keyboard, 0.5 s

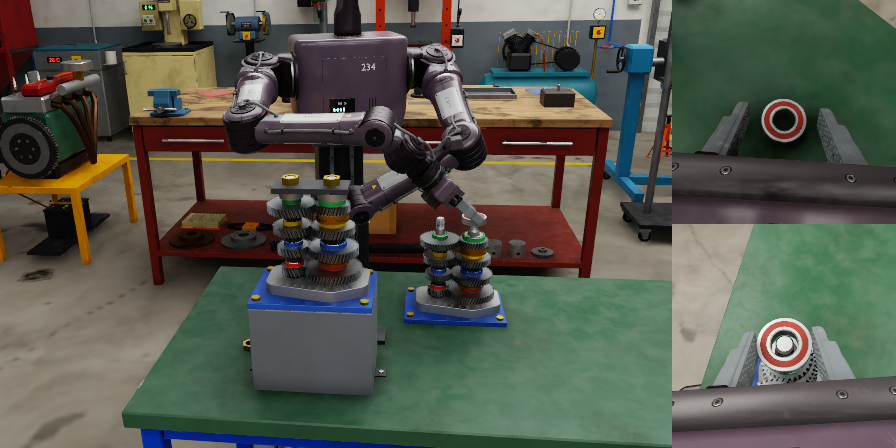R 282 488 1308, 73 68 9, 12 0 -99, 51. L -145 700 1378, -58 68 -45, -61 0 79, 64. Base. Camera 719, -1 36 93, 100 2 0

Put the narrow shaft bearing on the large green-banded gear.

R> d1 f26 z13 L> x64
